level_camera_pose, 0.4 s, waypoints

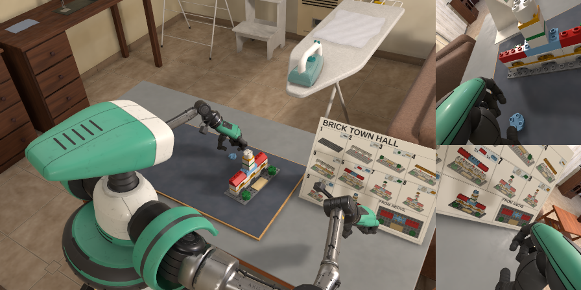R 334 1046 807, 0 100 1, 88 -1 48, 19, tips 17 23 106, 17 70 108, 6 43 74, -10 40 66, -21 39 60. L -29 1098 1272, 0 100 0, -99 0 14, 25, tips 16 -19 106, 16 -74 107, 6 -44 74, -10 -40 66, -21 -39 59. Base. Camera 1148, -5 64 77, 100 8 0
R583762452500600501588499548019t500500500i500500500m500500500r500500500l500500500 L493774568500600500401500514025t500500500i500500500m500500500r500500500l500500500 B500500500

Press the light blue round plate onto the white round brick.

R583761452500600501588499548019t500499500i500501500m500500501 L492777569499600500401499515026t499501501
